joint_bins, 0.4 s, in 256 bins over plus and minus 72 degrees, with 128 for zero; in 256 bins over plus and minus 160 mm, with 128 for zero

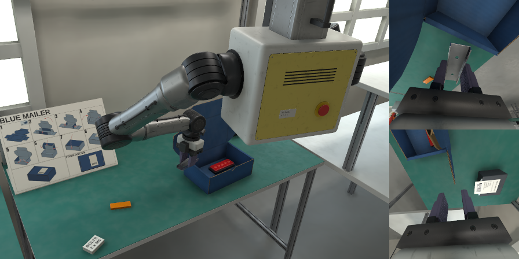R joints 91 36 -118 102 85 -63 -40, 500 -176 1069, 0 0 -100, 95 30 0, 31. L joints 37 39 -82 117 44 -91 18, 316 151 934, -6 9 -99, -86 -52 0, 31. Torso joints 542. Base. Camera -767 589 1733, 80 -34 -49, -35 -93 7

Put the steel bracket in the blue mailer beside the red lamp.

128 128 128 128 128 128 128 85 133 104 122 116 127 122 122 67 128 128 128 128
